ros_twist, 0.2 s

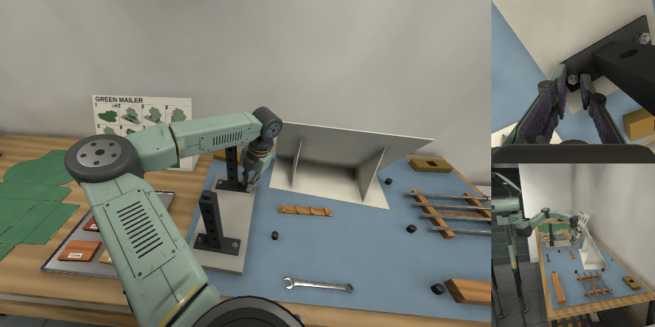R 698 8 68, 2 18 -98, 58 80 16, 17. Base. Camera 240 3 558, 75 3 -66, 3 -100 0

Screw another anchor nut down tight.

twist: {linear: {x: 0.004, y: 0.008, z: 0.002}, angular: {x: -0.04, y: -0.38, z: 2.05}}
gripper: {position: 0.017}
cmd_vel: {linear: {x: 0.000, y: 0.000}, angular: {z: 0.00}}
